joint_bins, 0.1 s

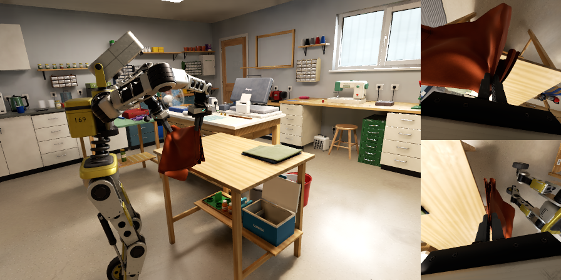R joints 122 43 -124 97 -51 71 112, 445 -172 279, -10 28 -96, -95 -31 1, 7. L joints 121 14 -114 130 81 -72 -45, 345 40 238, 43 6 -90, -31 95 -9, 7. Torso joints 467. Base. Camera 86 -1297 549, 34 90 -27, 93 -36 -5

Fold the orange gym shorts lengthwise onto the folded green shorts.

127 127 128 128 127 126 128 17 126 127 127 128 126 129 129 13 128 128 128 128
